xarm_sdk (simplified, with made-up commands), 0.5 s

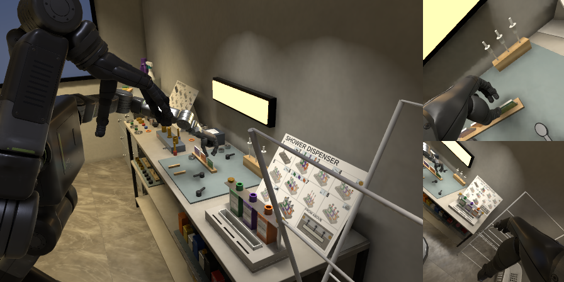R 322 -342 549, 0 0 -100, 89 45 0, 96, tips 15 -12 123, 21 106 124, 4 106 125, -13 107 122, -28 104 102. L 548 503 96, 4 1 -100, -94 -33 -5, 17, tips 15 -31 124, 24 -63 125, 6 -63 125, -10 -40 66, -21 -39 60. Base. Camera 410 -916 736, 10 92 -37, 99 -11 -2
right.set_servo_cartesian([321.6, -342.4, 548.5, 180.0, 0.0, 116.6])
right.set_gripper_position(850)
right.move_thumb(15.0, -12.1, 123.1)
right.move_index(21.1, 105.7, 124.2)
right.move_middle(4.0, 106.3, 125.3)
right.move_ring(-12.5, 106.7, 121.6)
right.move_little(-28.1, 104.4, 102.2)
left.set_servo_cartesian([547.8, 503.3, 96.2, -177.3, -0.1, -70.9])
left.set_gripper_position(152)
left.move_thumb(15.2, -30.9, 124.3)
left.move_index(23.5, -63.2, 125.3)
left.move_middle(5.9, -62.9, 124.9)
left.move_ring(-9.7, -40.0, 66.2)
left.move_little(-21.1, -39.2, 59.5)
base.move(0.0, 0.0, 0.0)

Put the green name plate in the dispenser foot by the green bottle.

right.set_servo_cartesian([322.0, -342.3, 548.5, 180.0, 0.0, 116.6])
right.move_thumb(14.9, -12.0, 123.1)
left.set_servo_cartesian([547.8, 503.6, 65.3, -177.8, -0.1, -71.4])
left.move_thumb(15.0, -30.2, 124.7)
left.move_middle(5.9, -63.0, 124.9)
left.move_ring(-9.7, -40.2, 65.6)
left.move_little(-20.8, -39.2, 59.5)
